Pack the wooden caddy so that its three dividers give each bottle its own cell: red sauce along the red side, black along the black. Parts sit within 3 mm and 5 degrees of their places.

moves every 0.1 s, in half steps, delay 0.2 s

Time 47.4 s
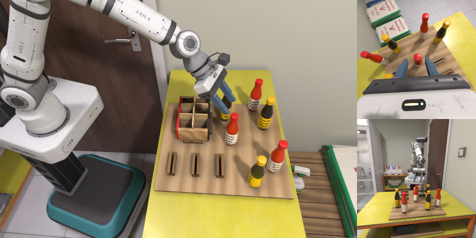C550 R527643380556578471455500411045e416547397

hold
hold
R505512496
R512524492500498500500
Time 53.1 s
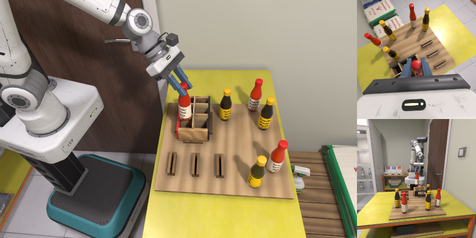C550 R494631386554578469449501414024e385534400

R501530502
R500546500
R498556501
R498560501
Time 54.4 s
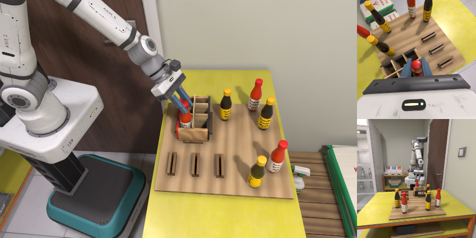C550 R494651386554578468449500414024e398538401

R499510498
R498508501
R498504501
hold
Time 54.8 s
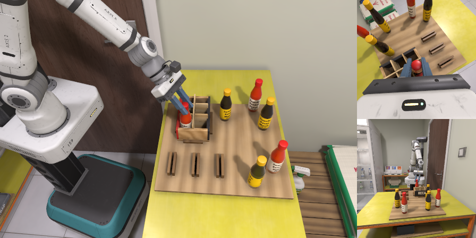C550 R494653386554578468449500414024e399539400

hold
R500502500500500500510
R500502500500500500508
hold
hold
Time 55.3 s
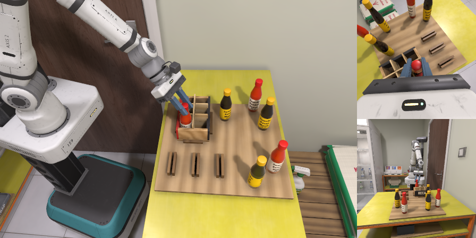C550 R494653386554578468449500414025e399539401

hold
hold
hold
R500478500
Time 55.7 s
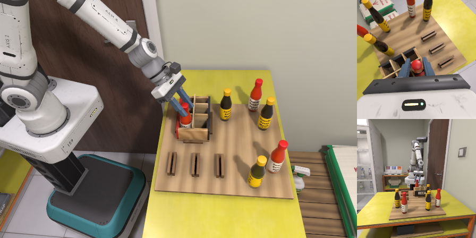C550 R494653386554578468449500414032e400539401

R503456497500500500514
R522446478500502500500
R544452454500504500500
R569470433500506500500
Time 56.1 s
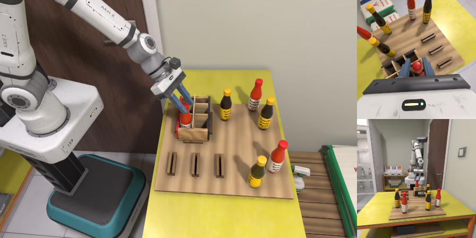C550 R496646385554578468449500414033e396537400

R579486421499506498500
R584496416497508499500
R583496414497508499500
R583496414497506499500
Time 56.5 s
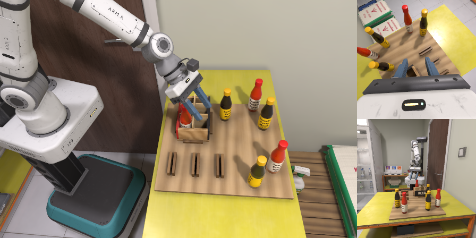C550 R511642370553578465445500417046e405541395

R583496414499506498500
R584496416499508498500
R583496418497508497500
R571498428497506497500
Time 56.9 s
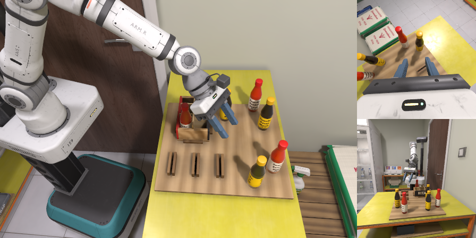C550 R528641352551577462441500420046e418550388

R557502441
R535508465499502498500
R514512485
R503508497
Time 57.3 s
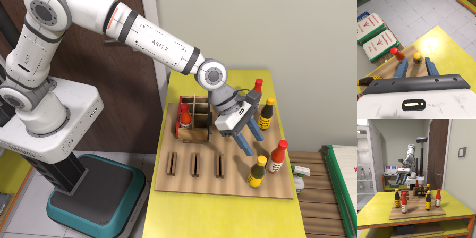C550 R541643340551576460438500421046e428558382

hold
hold
hold
hold
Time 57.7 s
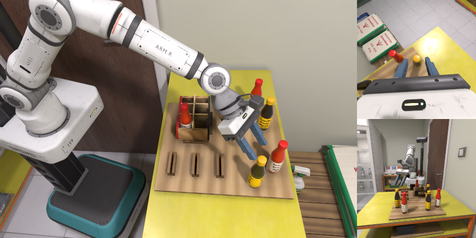C550 R541643340551576460438500421046e428559382

R509518495
R517538486
R523552482
R523548482
R518534486
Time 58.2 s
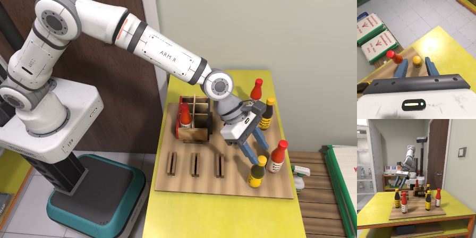C550 R544650338551576460438500421046e432564380

R511520490
R504508494
hold
hold
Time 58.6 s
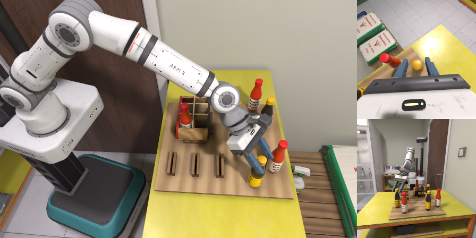C550 R547655336551576460438500421046e436568379

R498500501498500501460
R498498501498500501460
R501498502500500500460
R500500500500500500460
R500500500500500500500
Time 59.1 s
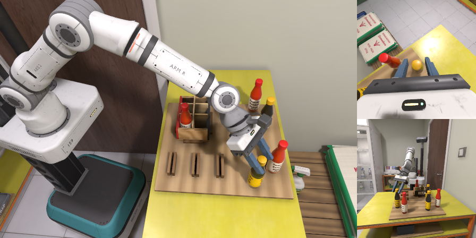C550 R546655336551576459438499421036e436568379

hold
hold
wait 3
R500482500
R498460501
